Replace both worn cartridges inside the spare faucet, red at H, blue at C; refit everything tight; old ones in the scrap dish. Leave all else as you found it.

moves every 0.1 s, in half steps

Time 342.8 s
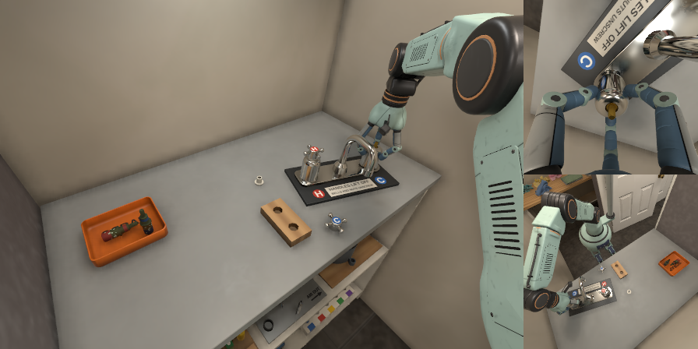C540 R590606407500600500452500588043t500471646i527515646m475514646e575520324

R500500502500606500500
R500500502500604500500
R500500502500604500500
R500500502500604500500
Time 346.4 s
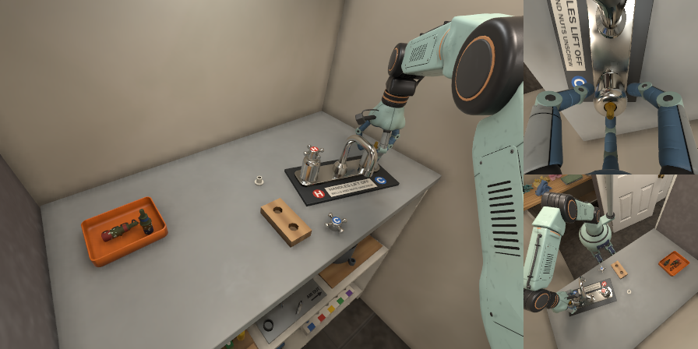C540 R590606407500600500507500600054t500465646i530518646m470517646e575520324

R500500500500390500500
R500500500500392500500
R500500500500392500500
R500500500500390500500
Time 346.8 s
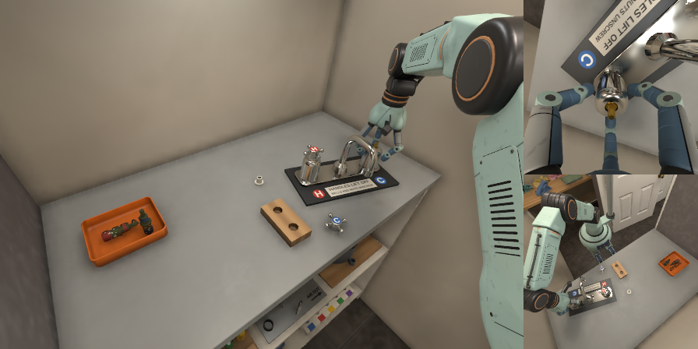C540 R590606407500600500432500573054t500465646i530518646m470517646e575520324

R500500500500390500500
R500500500500396500500t500504500i496497500m504498500
R500500500500418500500
R500500500502448500500t500504500m504498500
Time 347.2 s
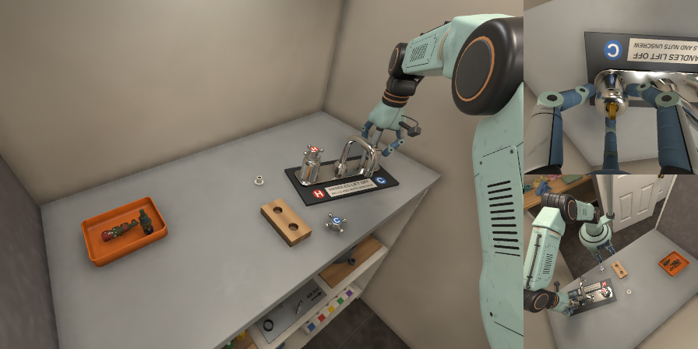C540 R590606407500600500400500508049t500467646i528517647m472516646e575520324

R500500500502474500500t500504500i501500500m504498500
Rt500504500i501500500m504498500
Rt500501500m500501500
Rt500505498i491494497m508496497
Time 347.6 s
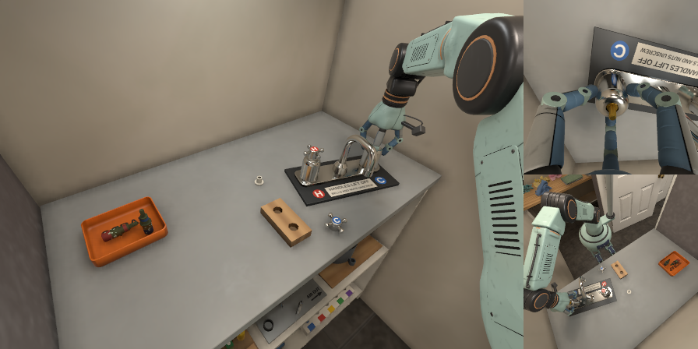C540 R590606407499600501400499497047t500470647i529517647m473515647e575520324

R500502498500504500500t500512496i481489493m517490493
R500502500500522500500t500521491i472484486m527484485
R500500500498546500500t500526487i466481480m533481479
R500500500498572500500
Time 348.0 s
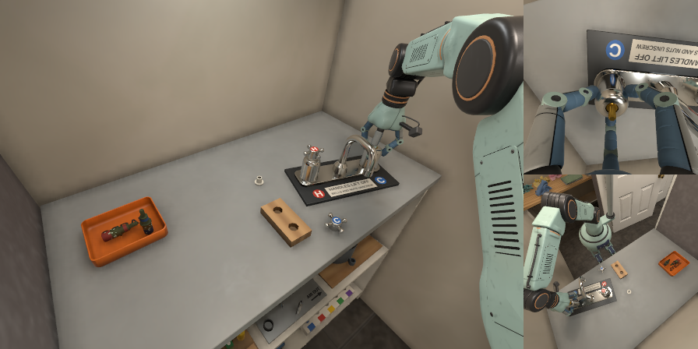C540 R590606407500600500401500514042t500472646i526516646m475514646e575520324

R500500500500590500500t500525488
R500498500500598500500m532481480
R500498500500598500500
R500500500500600500500
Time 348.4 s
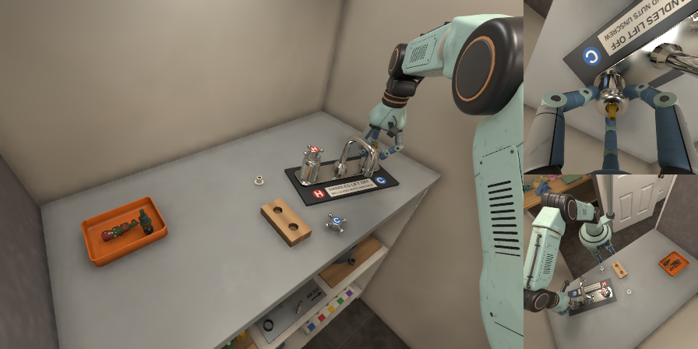C540 R590606407500600500427500569042t500472645i527516646m476514646e575520324

R500500500500600500500
R500498502500598500500
R500498502500600500500
R500500502500600500500
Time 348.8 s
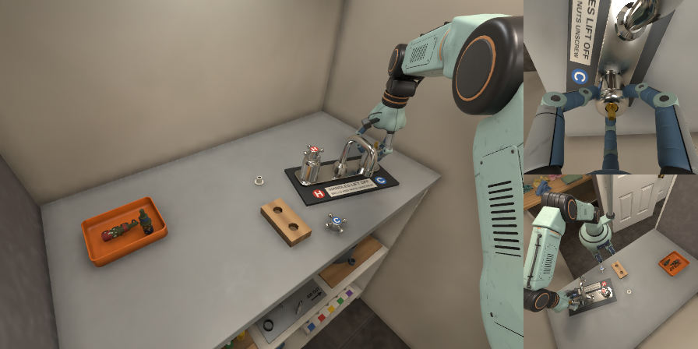C540 R590606407500600500503500600042t500472646i527515646m476514646e575520324

R500500502500598500500
R500500502500600500500
R502500502500602500500
R502498502500600500500
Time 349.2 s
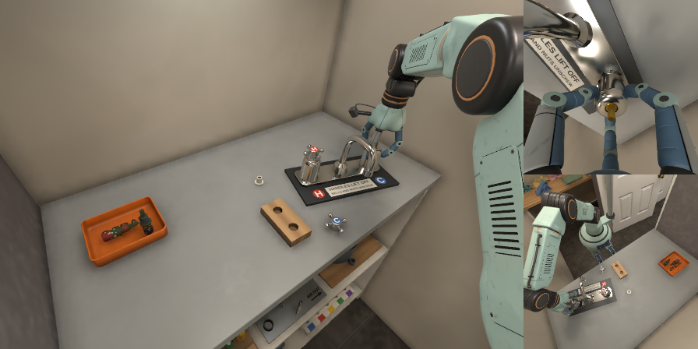C540 R590606407500600500570500571042t500471646i526515646m475513645e575520324

R502498502500598500500t500526488m532483481
R502500502500600500500
R502500502500596500500
R503498503500580500500
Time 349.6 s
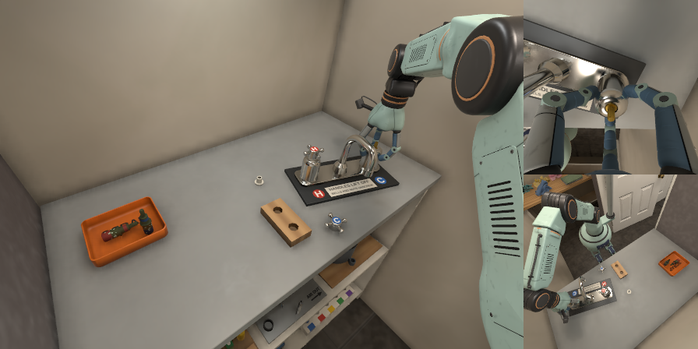C540 R589606407500600500600500506042t500471646i526515646m475513646e575520324

R503498503500562500500
R503500503500544500500
R503500503500532498500
R503498503500528498500
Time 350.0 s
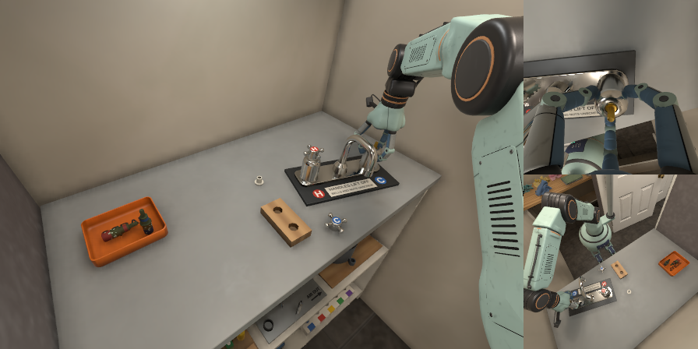C540 R589606407500600500595500470042t500471646i526515646m475514646e575520324

R503498503500526500500
R503500503500526500500
R503500503500526500500
R503498503500526500500
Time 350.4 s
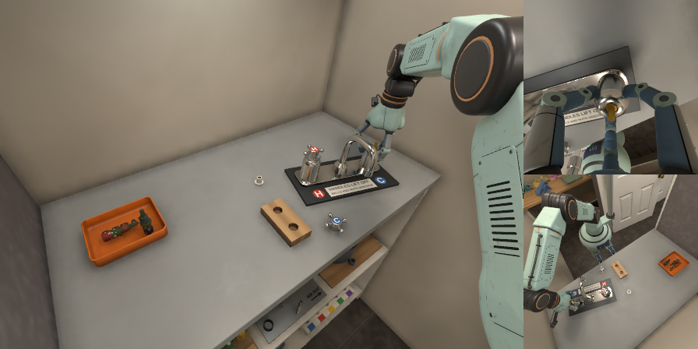C540 R589606407500600499588500452042t500472646i526515646m476514646e575520324

R505498503500526500500
R505500503500520500500
R504500501500514500500i466485481m531480481
R504500501500512500500
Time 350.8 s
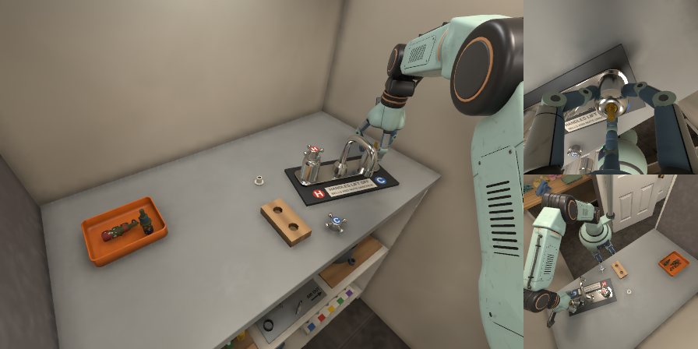C540 R589606407500600499580500439042t500472646i527512646m477517646e575520325

R504500501500510500500i465487481m530478481
R504498501500508498500
R504500501500510498500i464488481m529476480
R504500501500510500500
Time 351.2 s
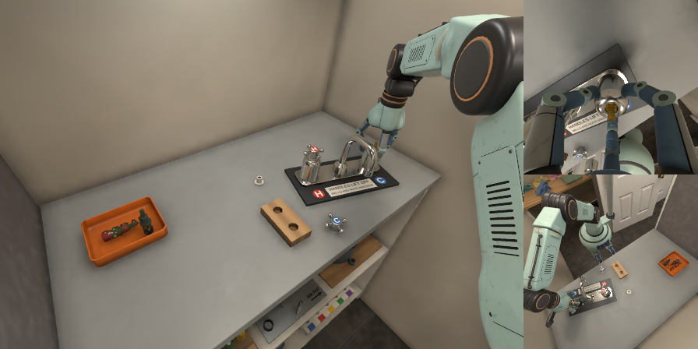C540 R589606407500600500575500434042t500472646i527512646m477517646e575520324

R504500501500510500500i464489481m529475480
R504500501500510500500
R504500501500510500500
R504500501500510500500i464490481m529475480
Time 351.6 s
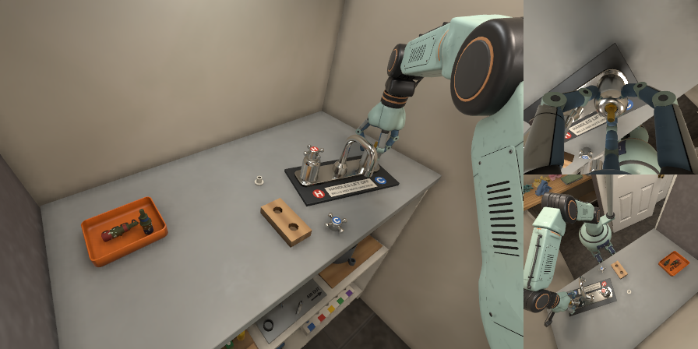C540 R589606407500600499571500429042t500472646i527512646m476516646e575520325

R504500501500510500500
R504500501500510500500
R500500500500498500500i463492481m528473480
hold
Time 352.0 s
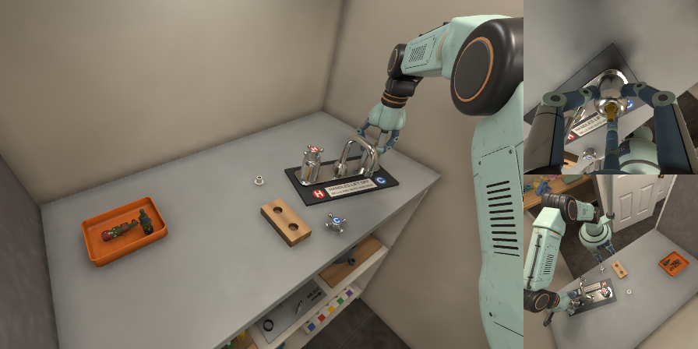C540 R589606407500600499569500428042t500472646i526512646m476517646e575520325

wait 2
Ri463492481m528472480
Rt500520491i471490486m525481485
Rt500507498i490498497m508492497
Rt500499500i501501500m499500500
R500500500502502498500t500497500i502502500m497501500
R500496500t500496500i503502500m497501500
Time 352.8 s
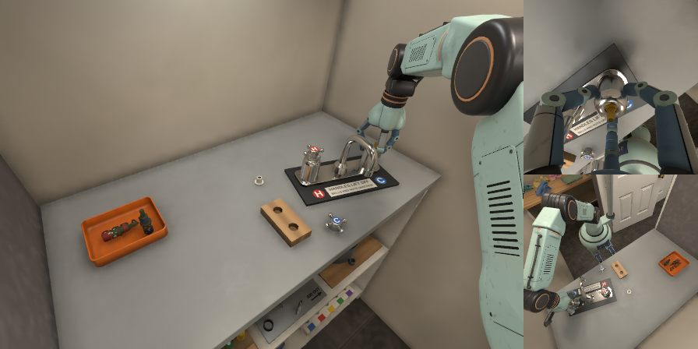C540 R589606407500600500570500428047t500469646i528513646m474518646e575520324

R500480500500502500500m498501500
R500460500t500499500
R500446498t500499500i501502500m498500500
R500436500t500504500i494500500m504495500
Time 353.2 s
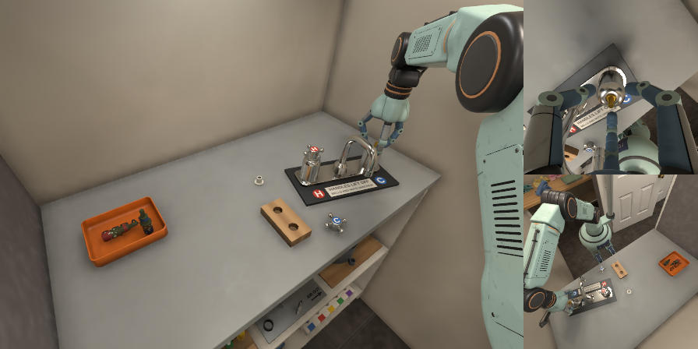C540 R589599407500600500569500428051t500467646i530515646m472519646e575518323

R494430499500496500500t500502500i496500500m502496499
R484424497500494500500t500510497i486493495m513491495
R459424489500492500500t500503501i497498501m504498501
R436436482500490500500t500502501i498499501m501499501
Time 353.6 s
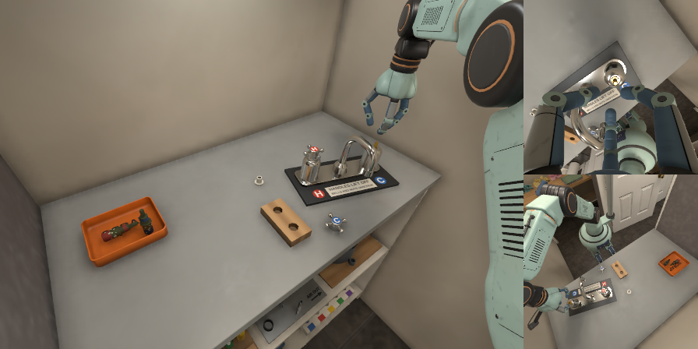C540 R585583406500600500572500431033t500474645i521512644m480512644e573515320

R415454478500490500500t500501502i500500502m500500502
R403476477498492500500t500504501i498499501
R395494476498490500500t500506498i493496497m507496497
R395504476500490502500t500516493i480488490m521488490
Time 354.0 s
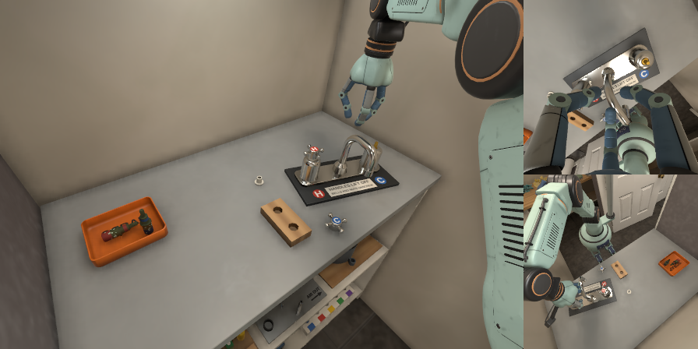C540 R565576401501600500577500436030t500477646i520511646m480511646e565510314

R397512474500490502500t500505498i494497498m505497498
R401520475500492500500t500509497i490494496m509494496
R399528474500492500500t500491504i511507506m488507506
R399532476500490502500m490506505
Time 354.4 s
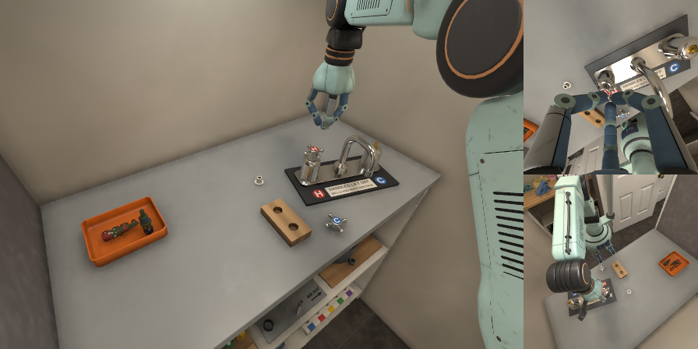C540 R542580395501600500581500441008t500485643i510505642m490505642e557509310

R403538477500490502500
R405542478500490502500
R407548478500490500500
R410554479500490500500
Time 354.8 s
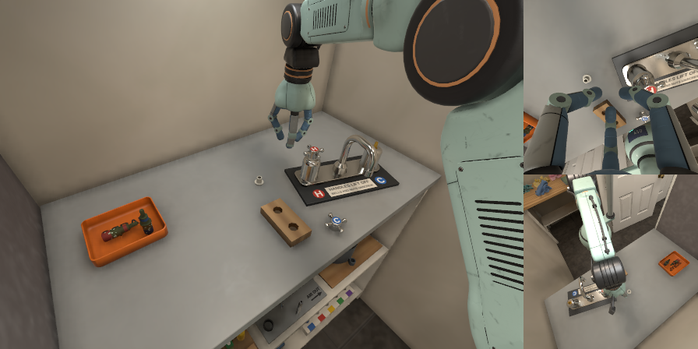C540 R521589390501600500585500448029t500477646i519511647m481511646e549511309

R420562481500490502500
R436566484500492502500
R459556489500494502500
R482540496500494502500
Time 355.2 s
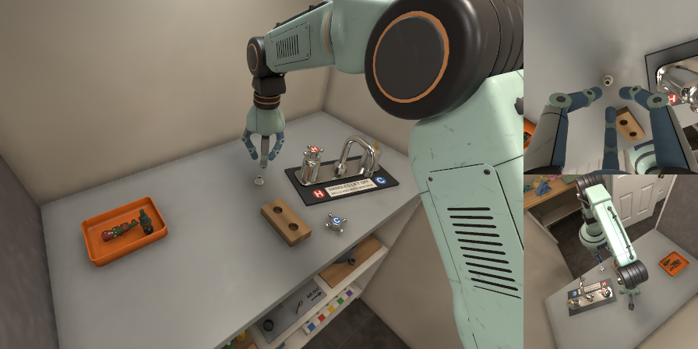C540 R507603387500600500588500453030t500477646i520512647m481511646e543515312

R496522499
R500510500
R502504500
hold
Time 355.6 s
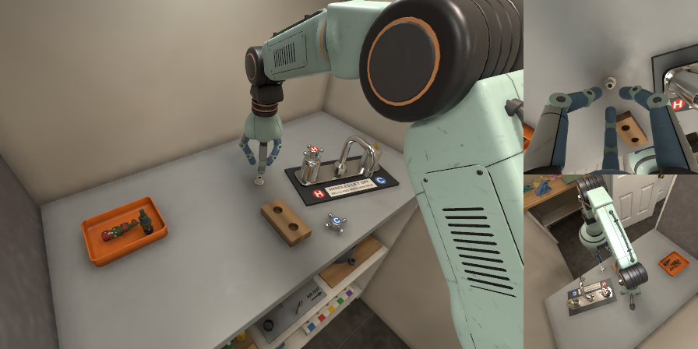C540 R507606387500600500589500455030t500477646i520512647m481511646e543516312

hold
hold
R498518502502500498500
R496538501
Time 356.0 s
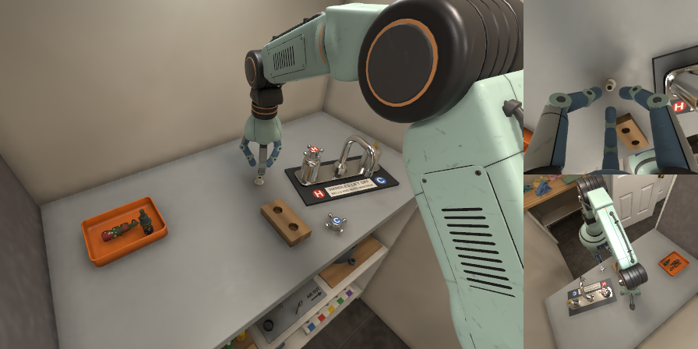C540 R507609387500600501589500455030t500477646i520512647m481511646e542516313

R496548501
R500546502t500504500i496497500m504498500
R500534500
R500522500t500504500i495497500m504498500
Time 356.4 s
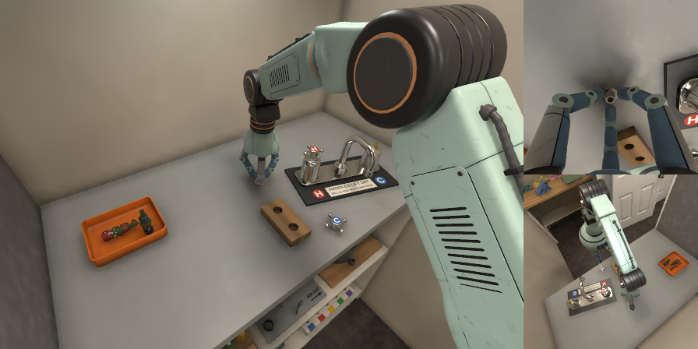C540 R506617387500600501589500455023t500480646i517509647m483510647e541519315

R500510500t500504500i495497500m504497500
Rt500504500i495497500m504498500
Rt500504500i495497500m504497500
R500500500t500504500i495497499m504497500
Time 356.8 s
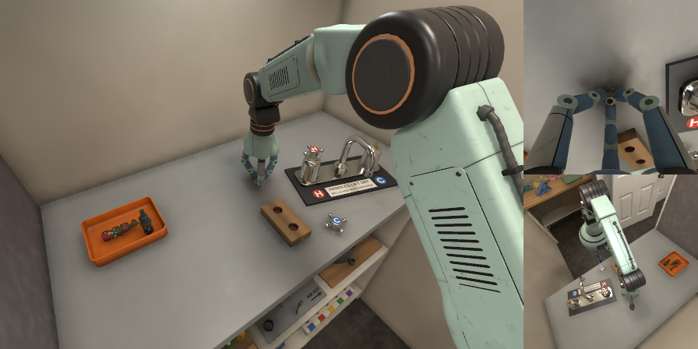C540 R506618387500600501589500455013t500484646i512506647m487507647e541519315

Rt500504500i495497499m505497500
Rt500505497i492496495m508496495
Rt500511494i484491490m516492490
Rt500516490i478488484m521488484
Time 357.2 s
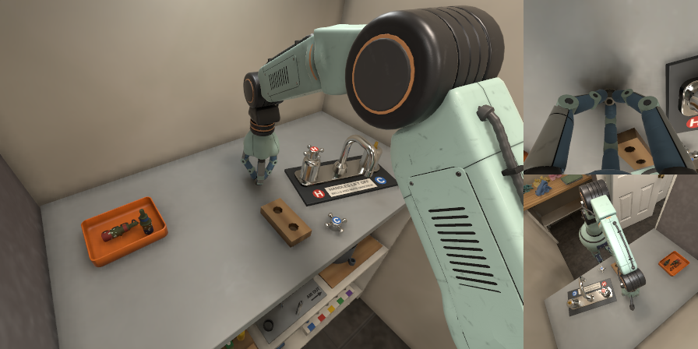C540 R506618387500600501589500455009t500486646i510505646m489506646e541519315

Ri480488486m520488486
Ri480489486
R500496500t500515492
R500480500
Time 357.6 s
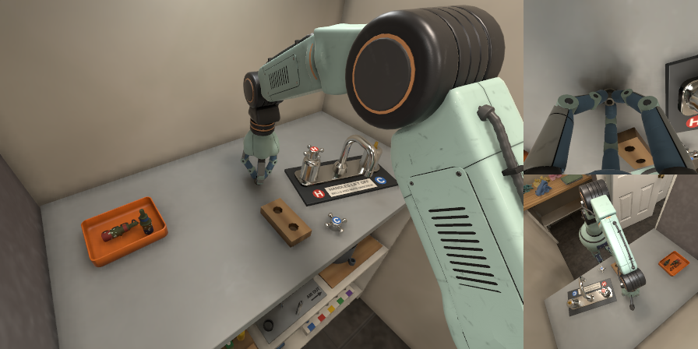C540 R506617387500600501589500455009t500486645i509505646m489507646e541519315

R502458500
R514432503
R529416506
R547412510
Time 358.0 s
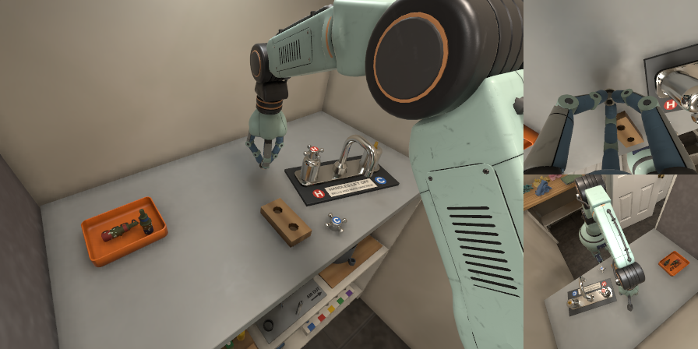C540 R511602388500600501589500455009t500486645i509505646m489507646e544515312

R562420515
R576430518
R586440520
R590450521
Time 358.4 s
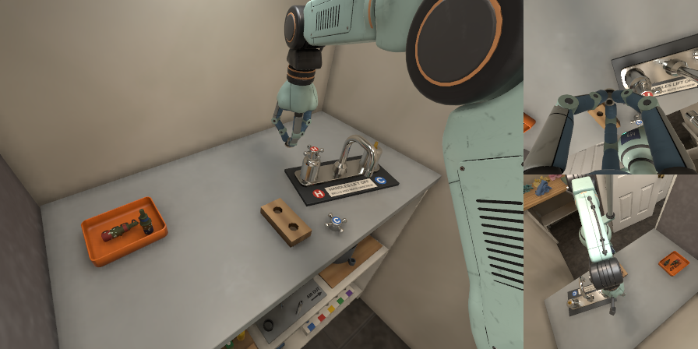C540 R528587392500600501589501455009t500486645i509505646m489507646e551510309

R592458522
R595464522
R599468525
R601476526
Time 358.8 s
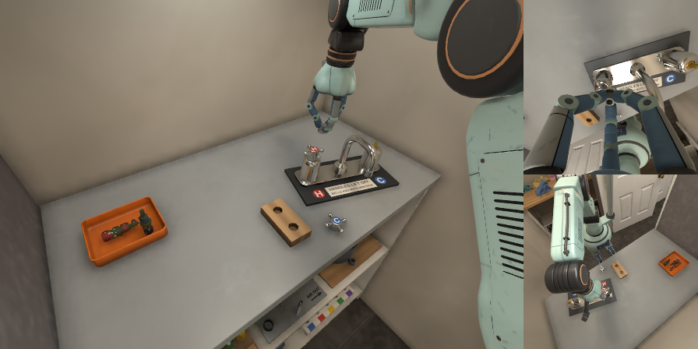C540 R546580397500600501589500455009t500486645i509505646m489507646e559509310

R601482526i480490487m519487486
R601490524
R603496524500498498500
R601506524
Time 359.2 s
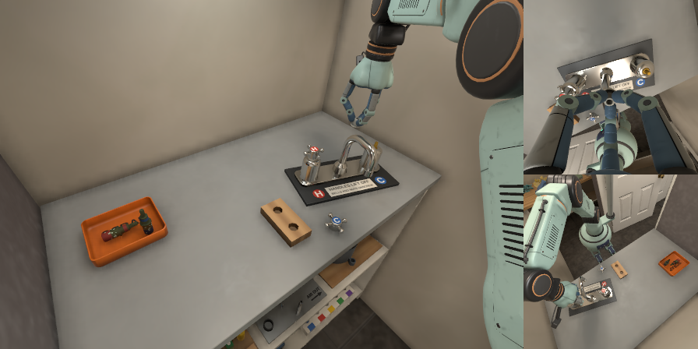C540 R571578403500600501590500455009t500486645i509505646m489506646e567511315

R599516525
R585534522
R568548517
R539546510
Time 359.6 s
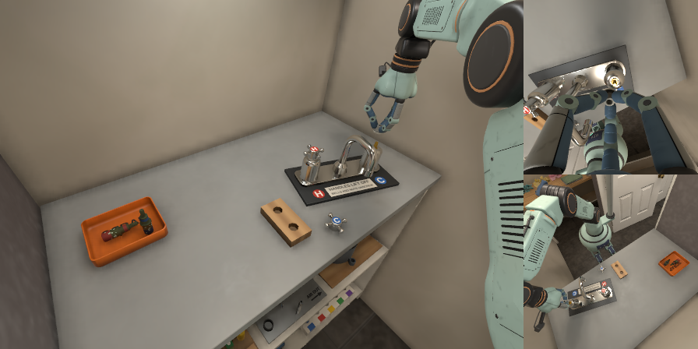C540 R589586407500600500590500455009t500486645i509505646m489506646e574516320

R516536503
R504522501
R500512500
hold
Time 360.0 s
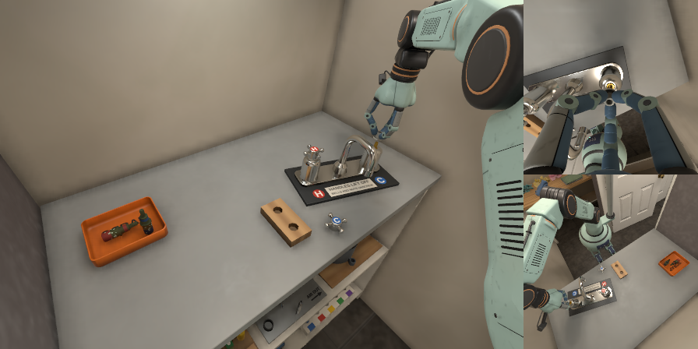C540 R589590407500600501590500455009t500486645i509505646m489506646e575517321

hold
hold
R500502500i481490488m520487486
R502506500500500502500
R502510500
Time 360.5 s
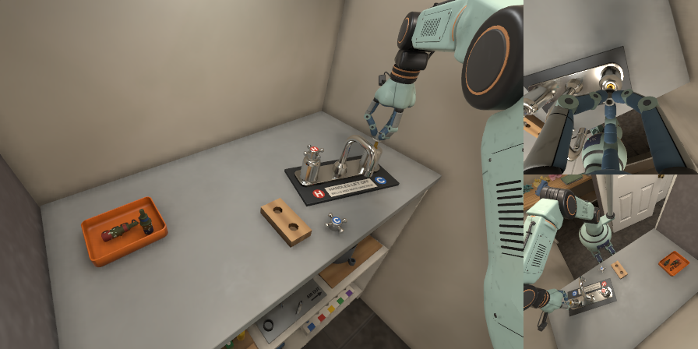C540 R590591407500600500590500456009t500486645i509505646m489506646e575517322

R504512501
R502510500
R500510500t500513493i485490490m518490488
R500510500t500510495i489491493m515492491
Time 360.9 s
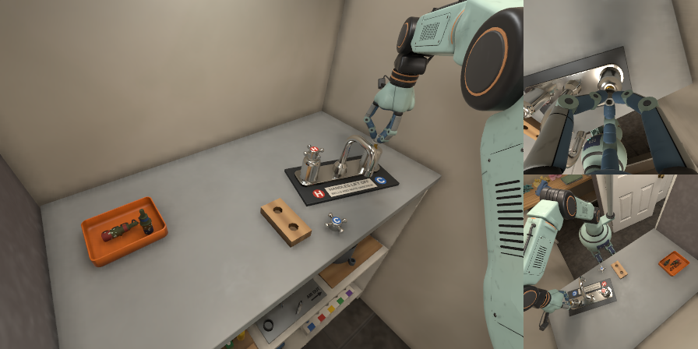C540 R590593407500600500590500455009t500486645i509506646m488505646e575518322

R500510500
R500510500
R500514502498500500500t500512494i487490491m518492489
R500516502t500514493i485489490m519491488
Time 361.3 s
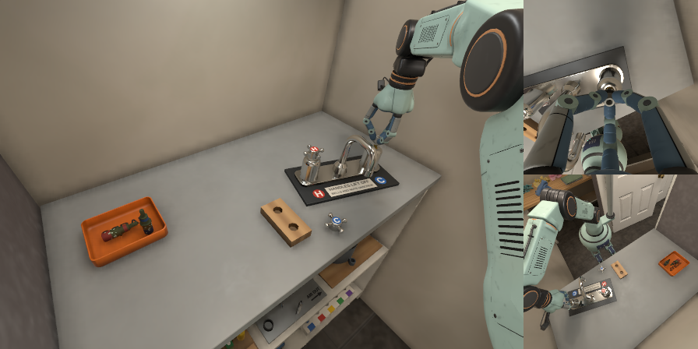C540 R590594407500600500590500455009t500486646i509505646m489505646e575518322

R500518502t500516492i482488488m521490486
R500520500
R500520500m520490487
R500520502m519490488
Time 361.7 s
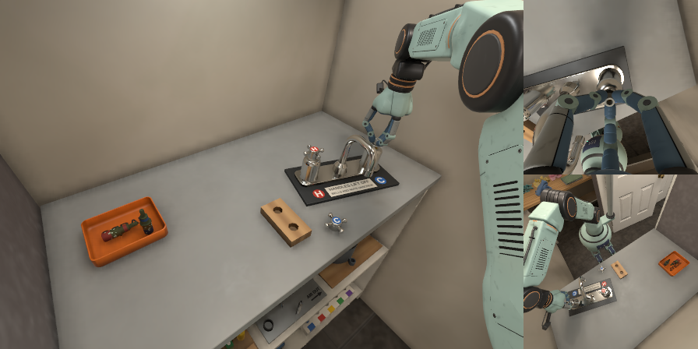C540 R590596407500600500590500456008t500486646i510505646m489505645e575518323

R500522502
R500522502
R500522502
R500522502
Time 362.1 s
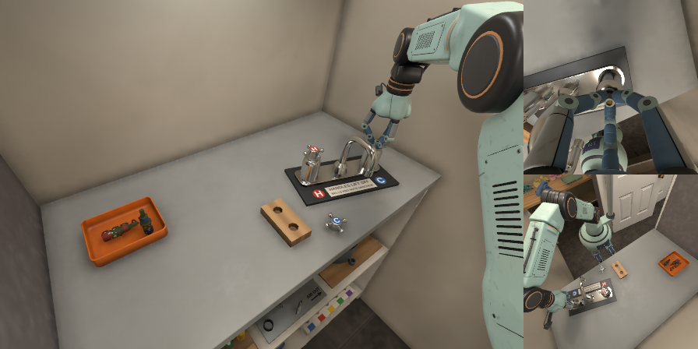C540 R590598407500600500590500456008t500486645i509505646m489505645e575519323

R500524502
R500502502t500515492i480489486
hold
hold
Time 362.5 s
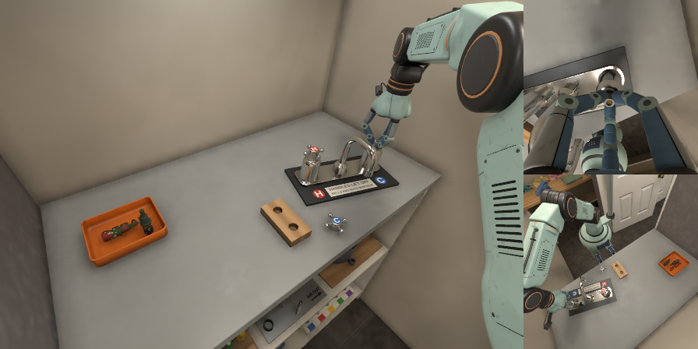C540 R590598407500600500590500456008t500486646i509505646m489505645e575519323

hold
hold
hold
R500500500
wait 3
R500502502t500513493i483490488m518491489
Rt500505498i493495496m508496496
Rt500499500i501500500m499500500
R500498502t500497500i502501500m498501500
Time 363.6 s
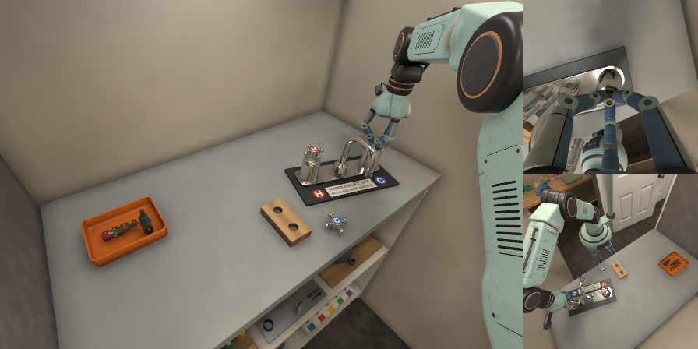C540 R590598407500600500590500456012t500485646i510506646m487506646e575519323

R500482500t500496500i504502500m497502500
R500462498t500500499i500500499m501500500
R495438493t500496500i505503500m497502500
R490424481t500483500i516510500m486509500
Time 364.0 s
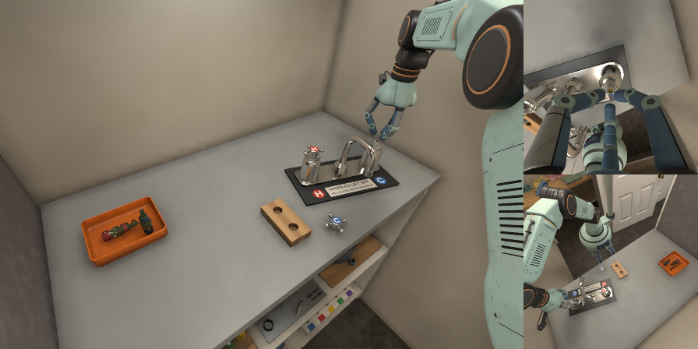C540 R589588406500600500590500455019t500481646i514508646m485508646e575517321

R476424460t500481501i519511501m483511501
R462432439m486509501
R454450421
R449468413i504502500
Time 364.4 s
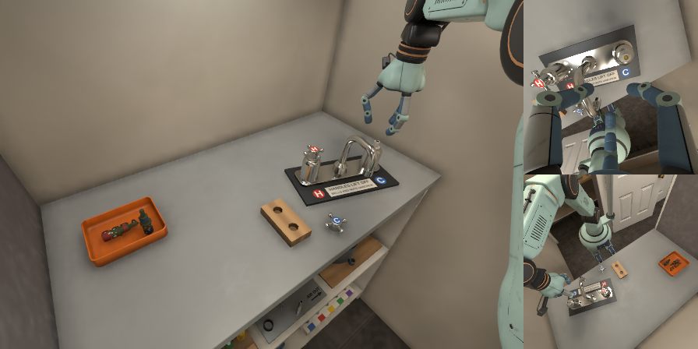C540 R581575392500600500590500455055t500464646i531518647m469517647e570506308

R445486411t500499500i502501500m498501500
R443498410
R444510408
R446522409
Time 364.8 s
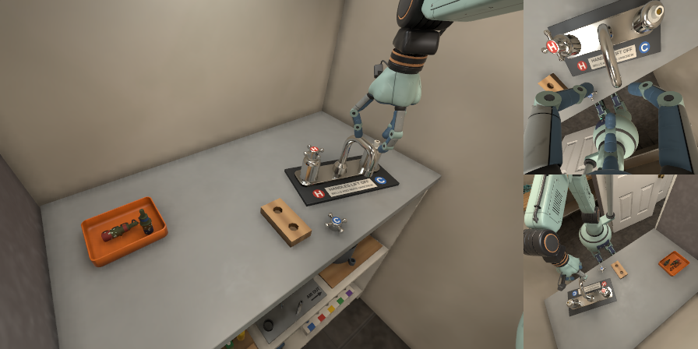C540 R569575372500600500590500456058t500463646i532519647m468518647e565496289

R447536413
R450546420
R456558427
R460572436
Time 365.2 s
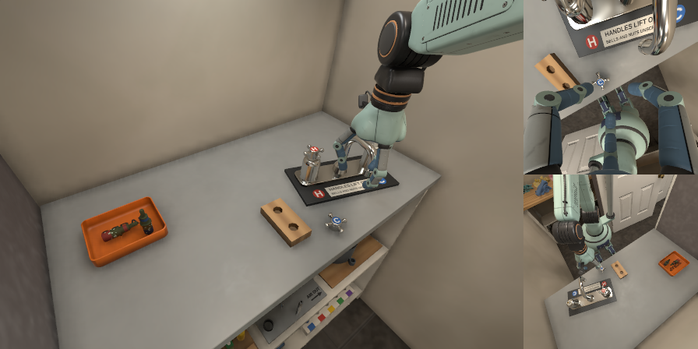C540 R558587355500600500590500456058t500463646i532519647m468518647e563491275

R469584453
R480584467
R489568483
R497544495
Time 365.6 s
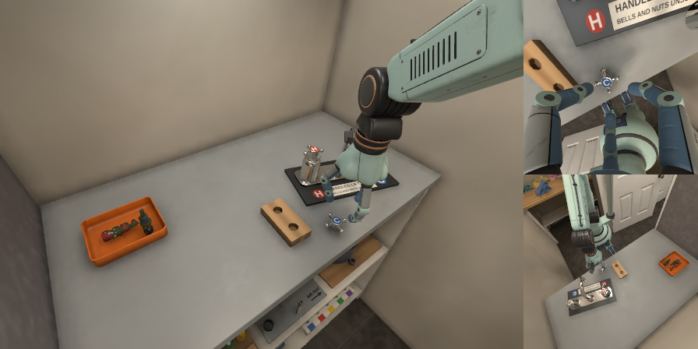C540 R554603349500600500590500456058t500463646i532519647m468518647e562492276

R500524500
R500510500
hold
R500500500
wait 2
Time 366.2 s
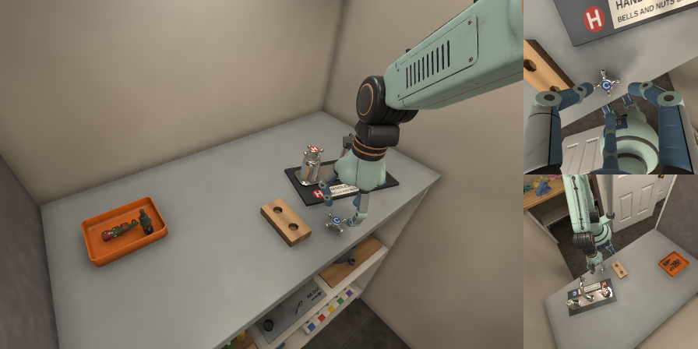C540 R554605349500600500590500456058t500463646i532519647m468518647e562492278

R500520498
R498540498502502500500
R498550498
R498548500500502500500
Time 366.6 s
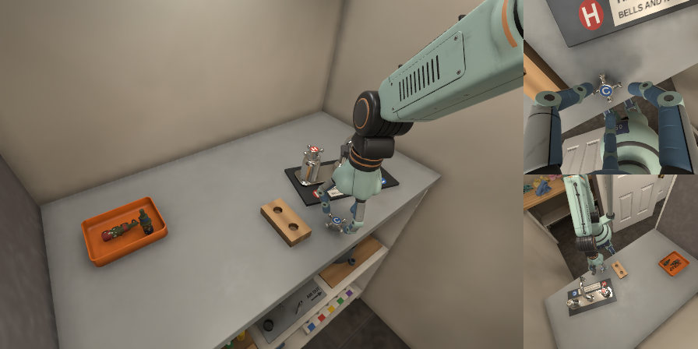C540 R554612348500600500589500455058t500463646i532519647m468518647e561493281

R500536500
R500522500t500505500i495497500m505498500
R500512500
R500506500t500505500m505497500
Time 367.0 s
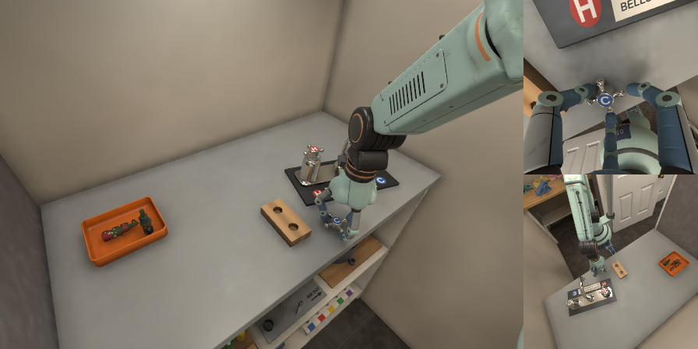C540 R554618348500600500589500454051t500467646i529517647m471517647e560495285

Rt500505500i495497500m505497500
Rt500505500i495497500m505497500
Rt500505500i495497500m505497500
Rt500502500i497498499m504498499
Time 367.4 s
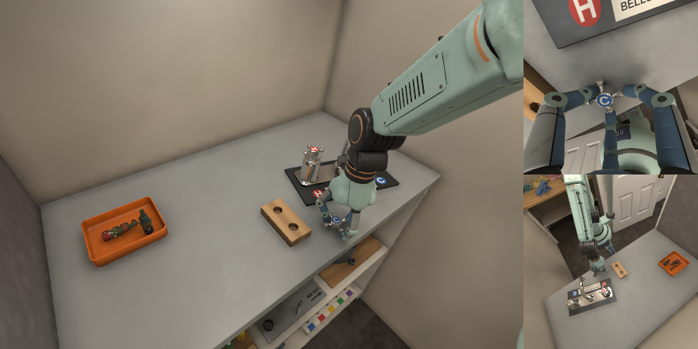C540 R554618348500600500589500454042t500471647i525515647m475515648e560495286

Rt500507498i490494496m510494496
Rt500512495i484491492m516491492
Rt500513494i483490492m517490492
hold
